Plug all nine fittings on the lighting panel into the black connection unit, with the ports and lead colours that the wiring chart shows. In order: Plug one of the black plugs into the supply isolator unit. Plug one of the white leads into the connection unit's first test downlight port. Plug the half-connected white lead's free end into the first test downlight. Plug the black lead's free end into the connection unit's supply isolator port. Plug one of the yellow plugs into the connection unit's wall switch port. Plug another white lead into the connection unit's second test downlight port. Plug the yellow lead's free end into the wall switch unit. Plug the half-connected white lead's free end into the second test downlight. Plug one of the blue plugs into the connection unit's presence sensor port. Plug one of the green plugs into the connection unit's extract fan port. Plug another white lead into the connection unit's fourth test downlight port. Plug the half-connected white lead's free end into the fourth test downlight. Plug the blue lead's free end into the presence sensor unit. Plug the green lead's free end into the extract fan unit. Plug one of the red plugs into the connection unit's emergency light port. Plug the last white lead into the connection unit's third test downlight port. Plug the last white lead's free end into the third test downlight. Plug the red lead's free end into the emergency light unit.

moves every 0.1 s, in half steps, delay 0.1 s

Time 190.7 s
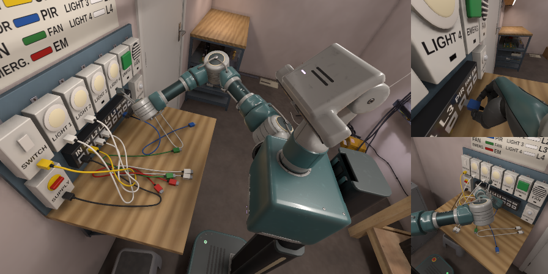C546 R433657424442580513517497598009t516530624i515563625m507545562r490543556l478542551e524587427

R502498496506494496500
R502500496507496494500e499512502
R502498496506496496500
R502498496505496498500
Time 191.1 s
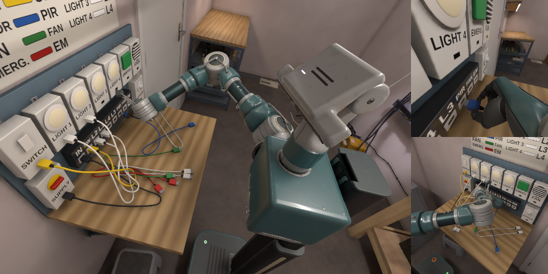C546 R433657424444582514513492599009t516530624i515563625m507545562r490543556l478542551e524589427

hold
R503498499
hold
hold
hold
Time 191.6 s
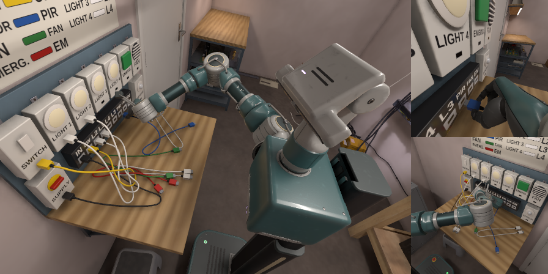C546 R433657424444582514512491599009t516530624i515563625m507545562r490543556l478542551e524589427

hold
R499498497497504501500t500514496
R497500497497508501500
R495500496497510501500
R494498498497510501500
R494498499
